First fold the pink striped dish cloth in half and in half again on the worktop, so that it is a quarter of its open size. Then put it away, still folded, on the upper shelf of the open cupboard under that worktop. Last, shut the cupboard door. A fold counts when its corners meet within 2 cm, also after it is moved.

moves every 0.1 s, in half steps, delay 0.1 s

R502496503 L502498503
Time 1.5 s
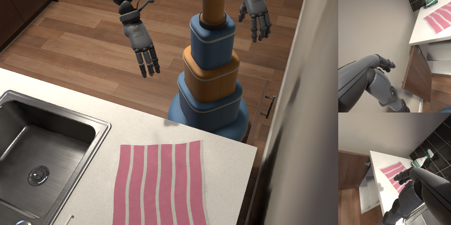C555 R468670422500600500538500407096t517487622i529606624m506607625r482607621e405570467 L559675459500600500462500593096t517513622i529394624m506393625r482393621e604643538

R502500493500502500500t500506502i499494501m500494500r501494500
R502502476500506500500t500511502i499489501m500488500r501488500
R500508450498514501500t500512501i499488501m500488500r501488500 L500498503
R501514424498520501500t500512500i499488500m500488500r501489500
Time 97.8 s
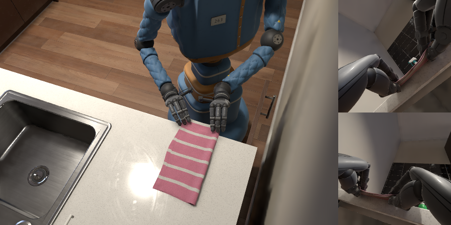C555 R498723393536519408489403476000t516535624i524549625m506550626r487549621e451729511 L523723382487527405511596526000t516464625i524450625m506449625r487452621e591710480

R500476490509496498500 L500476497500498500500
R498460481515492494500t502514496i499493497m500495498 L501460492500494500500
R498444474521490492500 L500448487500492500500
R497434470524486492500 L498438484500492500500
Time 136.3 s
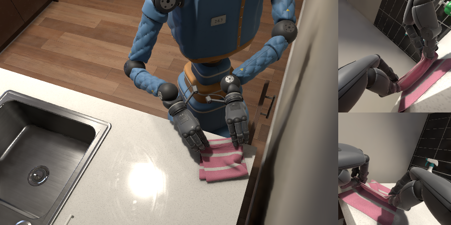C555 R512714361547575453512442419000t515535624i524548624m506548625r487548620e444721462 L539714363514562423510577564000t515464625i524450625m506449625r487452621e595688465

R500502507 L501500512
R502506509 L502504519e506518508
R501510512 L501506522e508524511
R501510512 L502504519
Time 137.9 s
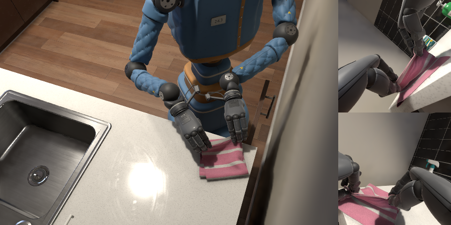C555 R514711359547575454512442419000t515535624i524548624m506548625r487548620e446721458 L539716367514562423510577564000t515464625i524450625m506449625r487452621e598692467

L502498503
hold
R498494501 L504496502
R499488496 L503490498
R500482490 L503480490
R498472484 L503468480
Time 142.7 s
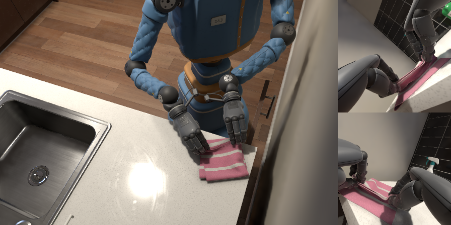C555 R512717360547575453512442419000t516536624i524551625m506553625r487554621e445722462 L538716365513562423510577563001t516464624i524448625m506445625r487446622e595692467

Rt500489500i501514499m500511499r499511500 Lt500511500i501486499r499492499
Rt500496500m500506499r499506500 Lt500504500i501494500m500494500r500495499
hold
hold
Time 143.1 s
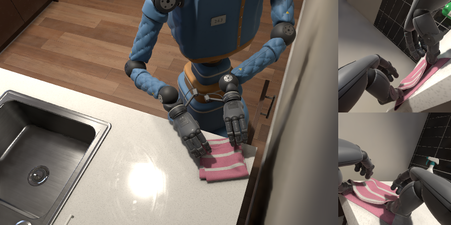C555 R512717360547575453512442419033t517522624i526571624m506571624r485571621e445722462 L538716365513562423510577563032t517478624i526429625m506429625r485430621e595692467

hold
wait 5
R501498504503500500500 L501496504502500499500
R502498506506500501500
R502496509510500500500 L503496508506500501500
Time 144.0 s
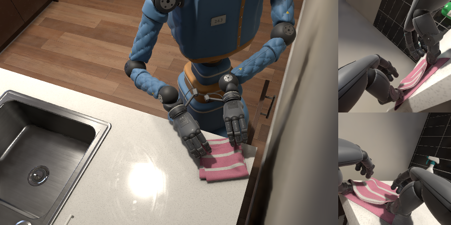C555 R512718361547576454512443418033t517522624i526572624m506571624r485572621e445722462 L538716366514563423510576564032t517478624i526429625m506429625r485429621e595692467

R500496510512500499500 L501496512510500500500
R501496514514500499500 L502494516510500500500
R501496522516500501500 L501494522510500500500
R501496532516500501500 L502494529510500500500
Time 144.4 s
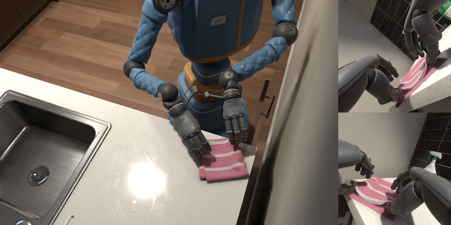C555 R512718364547580463512453413033t517522624i526572624m506571624r485572621e444721461 L538716369513568428510571570032t517478624i526429625m506429625r485429621e598692467

R502494539513500500500 L499492536509500498500e516496498
R501492542510500500500 L497490540507500500500e516496498
R503488540507500500500 L494488539
R502488533 L494490532
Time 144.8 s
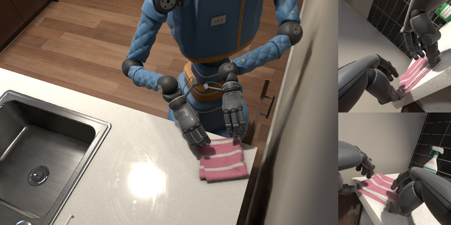C555 R513717371547583469512459409033t517522624i526572624m506571624r485572621e442720462 L537715375514572432511568573032t517478624i526429625m506429625r485429621e601691467

R501490524 L495492524
R501494514 L498494514
hold
L501496502
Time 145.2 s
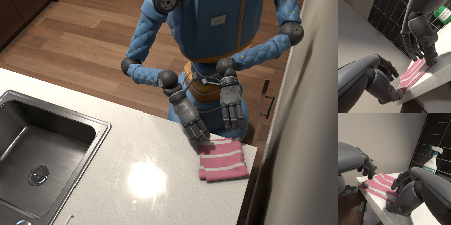C555 R513716375547583470512460409033t517522624i526572624m506571624r485572621e441721465 L537714379514572432510567573032t517478624i526429625m506429625r485429621e603693468

hold
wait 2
R504494499501498502500t500494500i500505500m500506500r499506500 L502506513500494500500
R506492495502496506500t500489500i501511500m500511500r499511500 L508520527500488500500
R512490489503494510500t500489500i501511500m500511500r499511500 L512538543498480501500
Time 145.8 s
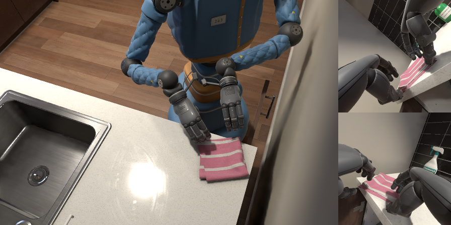C555 R513715374546584471514461409044t517517624i526577624m506577624r485577621e441720463 L537716382516572433507567574032t517478624i526429625m506429625r485428621e602694469

R516486485505492514500 L519554558495474504500e485542524
R522484479506490515500 L519564568496470505500e476558535
R524484475507488520500 L522566573496466505500e469568548
R525486474508488521500 L522568573496464505500e463572558
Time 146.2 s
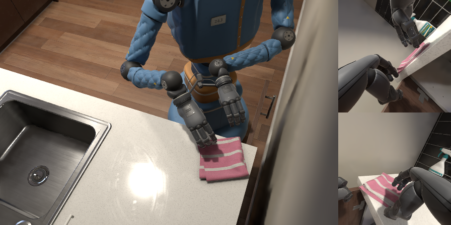C555 R517713370539589477523467409057t517510624i527584624m506583624r484584621e442716454 L541728393527571435492569572032t517478624i526429625m506429625r485428621e599703473

R525488474508488521500 L522568573498466507500e464564559
R525494474508488521500 L524568572503470510500
R527496472507486520500 L526566571505476516500
R527498472507486520500 L529564568507480522500
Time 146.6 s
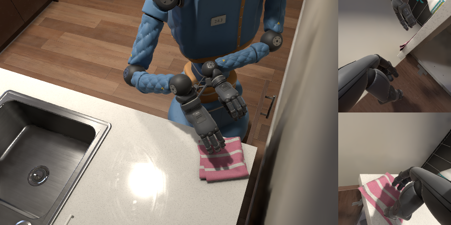C555 R521712364525596487536478409057t517510624i527584624m506584624r484584621e448709441 L546743409536573443470567567032t517478624i526429625m506429625r485428621e593717486

R527498472508488521500 L530564567510482527500
R525498474508488521500 L530562567510484530500
R526498475507488520500 L529564568510484530500
R522498479506488518500 L528564567510484530500e526528551
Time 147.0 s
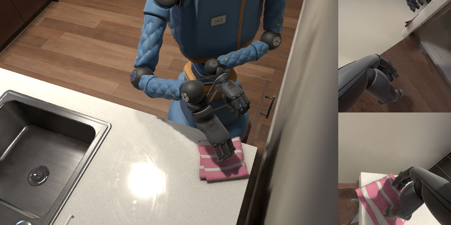C555 R526713358511599496548491413057t517510624i527584624m506584624r484584621e457702430 L552758424526584452449554566032t517478624i526429625m506429625r485428621e596725497

R518498484504490515500 L529562566510484530500e528524551
R513498488503494510500 L530562567510484530500e529524556
R510496493502496506500 L532564569512482529500e527522560
L536564568510480527500e526518561
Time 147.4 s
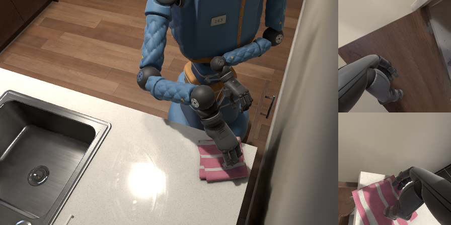C555 R529713354501600500554499416057t517510624i527584624m506584624r484584621e465697425 L558772438512592462430535562032t517478624i526429625m506429625r485428621e603731510

L540562570510476523500e524516559
L543562570508474521500e523512558
L544562569510474520500
L544562569510474520500
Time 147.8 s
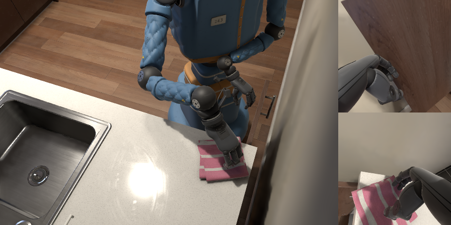C555 R530713354501600500554499416057t517510624i527584624m506584624r484584621e466697424 L567787453501595469415517550032t517478624i526429625m506429625r485428621e608735523

L544560569510474520500
L545558566509474518500
L540552560508476517500e521498542
L529540546507482512500
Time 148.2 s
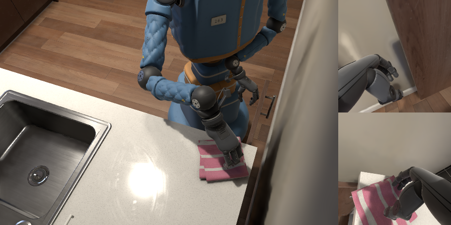C555 R530713354501600500554499416057t517510624i527584624m506584624r484584621e466697424 L576800468492597476406501533032t517478624i526429625m506429625r485428621e613736536

L520524530503490508500
L509510516502494503500
hold
hold
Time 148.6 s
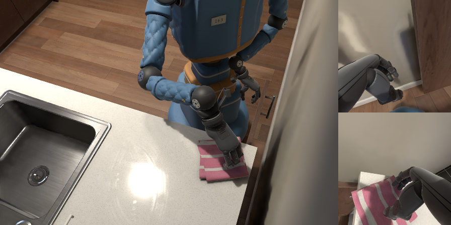C555 R530713354501600500554499416057t517510624i527584624m506584624r484584621e466697424 L579805473489597478404495526032t517478624i526429625m506429625r485428621e615735541

hold
hold
hold
L500500500
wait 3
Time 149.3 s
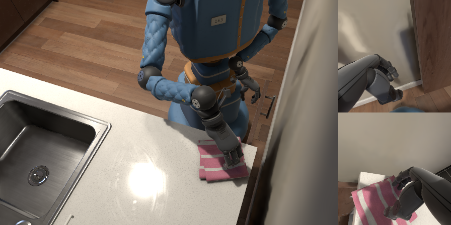C555 R530713354501600500554499416057t517510624i527584624m506584624r484584621e466697424 L579805473489597478404495526032t517478624i526429625m506429625r485428621e615735541

R498506501 L498498501
R496516498500496500500
R495524496
R496524495500496500500
R499520498
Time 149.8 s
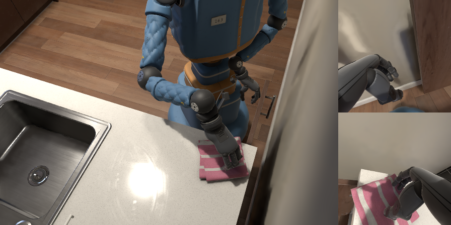C555 R529717353501600500556499417057t517510624i527584624m506584624r484584621e465698425 L579805473489597478404495526032t517478624i526429625m506429625r485428621e615736541

R500514503
R501510504
R500506503
R496500508498506501500
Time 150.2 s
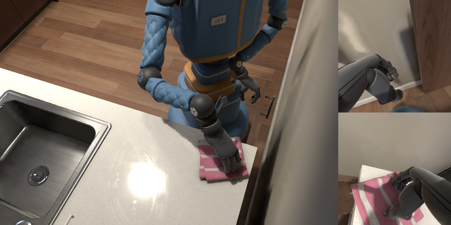C555 R529721353501600500557499418057t517510624i527584624m506584624r484584621e465699426 L579806473489597478404495526032t517478624i526429625m506429625r485428621e615736541

R490500517500514500500
R483500528500522500500
R476500535500530500500
R473500538500534500500
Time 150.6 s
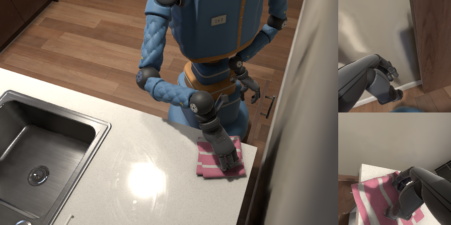C555 R526721357501600499546499411057t516511624i527584624m506584624r484584621e461702429 L579806473489597478404495526032t517478624i526429625m506429625r485428621e615736541

R473500540501536502500
R473500540501536502500t501499500
R476500538500534500500
R480500530500528500500
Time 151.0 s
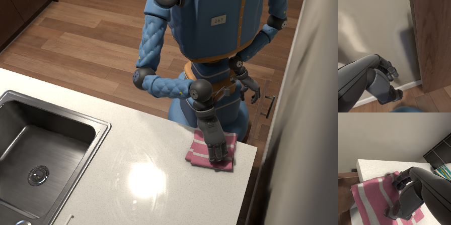C555 R521721364500600499525499403057t517511624i527584624m506584624r484584621e459705432 L579806473489597478404495526032t517478624i526429625m506429625r485428621e615736541

R486500521501518502500t500498500
R492500513501510502500
hold
hold
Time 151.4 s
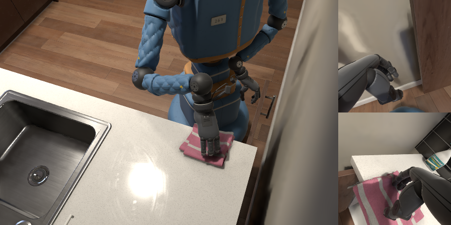C555 R518721368500600499510499400058t517510623i527584624m506584624r484584621e458707434 L579806473489597478404495526032t517478624i526429625m506429625r485428621e615736541

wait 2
Rm500499501
hold
Ri500499501
Rt499499500
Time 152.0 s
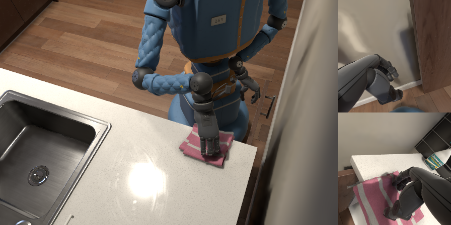C555 R518721368500600499510499400058t517510623i527584625m506583625r484584621e458707434 L579806473489597478404495526032t517478624i526429625m506429625r485428621e615736541

R500498503
R500494503
R500488503i500500499
R501482502
R502474503497500500500t500501500m500500499
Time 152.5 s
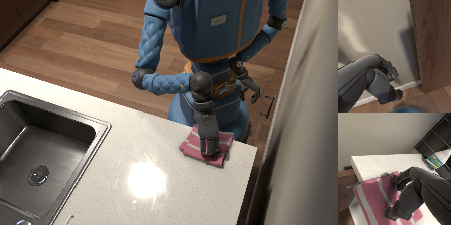C555 R518719368500600499510499400058t516509623i527583624m506583625r484584621e458706433 L579806473489597478404495526032t517478624i526429625m506429625r485428621e615736541

R503466508494500499500m500501499
R508470514487504500500
R516482525477508500500
R524494535469510498500 L501498502
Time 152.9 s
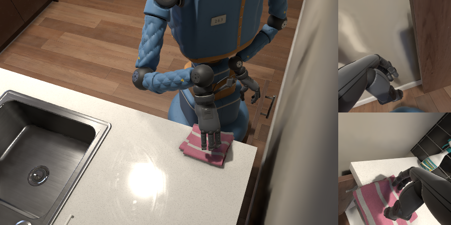C555 R519714369500600492508492401057t517510623i527583624m506584624r484584621e458706433 L579805473489597478404495526032t517478624i526429625m506429625r485428621e615735541

R523498538466512498500
R525500536464512499500
R525500536464512499500
R525500536464512499500
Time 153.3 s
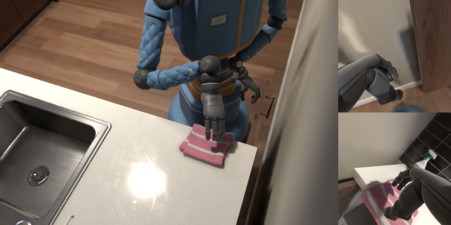C555 R525714377499593464498464407057t517510623i527583624m506584624r484584621e459713439 L579805473489597478404495526032t517478624i526429625m506429625r485428621e615735541

R525500536464512499500e513522520
R524502535464512499500e514522519
R522504533464512499500e518524521
R514508529466512501500e514522522
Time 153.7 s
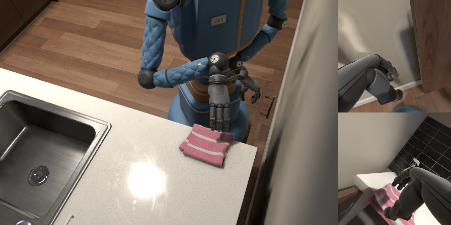C555 R530715383496582443491443418057t517510623i527583624m506584624r484584621e461717443 L579806473489597478404495526032t517478624i526429625m506429625r485428621e615735541

R504512525466512505500
R494520519466514508500
R490522517466514511500
R489524516466514511500e505518526
